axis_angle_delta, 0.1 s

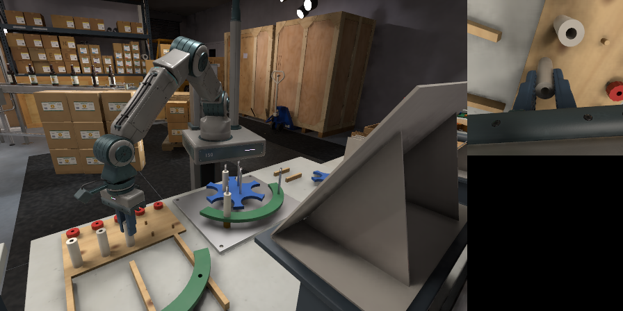R 514 -397 54, 0 0 -100, -77 -63 0, 20. Base. Camera 1098 -338 470, -86 36 -36, 38 93 2

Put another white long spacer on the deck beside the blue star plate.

position: 0.0 0.0 0.7; gripper: 0.0
base: 0.0 0.0 0.0
